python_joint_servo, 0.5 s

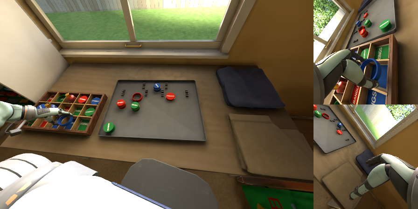R joints 88 147 -62 138 149 -66 10, 297 -363 342, -1 0 -100, 92 39 -1, 81, tips 13 -10 103, 18 89 104, 3 90 105. L joints -45 60 44 97 133 -77 -47, 221 584 72, 0 0 -100, -84 54 0, 40, tips 13 -4 105, 13 -76 106, 5 -37 54. Torso joints 202. Camera 155 27 550, 51 22 -83, 32 -95 -6
right.servo_j([1.539, 2.557, -1.076, 2.401, 2.598, -1.161, 0.173])
right.gripper.move(0.081)
right.move_thumb(0.013, -0.010, 0.103)
right.move_index(0.018, 0.089, 0.104)
right.move_middle(0.003, 0.090, 0.105)
left.servo_j([-0.783, 1.051, 0.765, 1.690, 2.329, -1.339, -0.826])
left.gripper.move(0.040)
left.move_thumb(0.013, -0.004, 0.105)
left.move_index(0.013, -0.076, 0.106)
left.move_middle(0.005, -0.037, 0.054)
torso.move(0.202)

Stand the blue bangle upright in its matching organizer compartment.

left.servo_j([-0.760, 1.037, 0.735, 1.672, 2.312, -1.333, -0.848])
left.gripper.move(0.026)
left.move_thumb(0.014, -0.014, 0.105)
left.move_index(0.013, -0.067, 0.107)
left.move_middle(0.005, -0.037, 0.053)
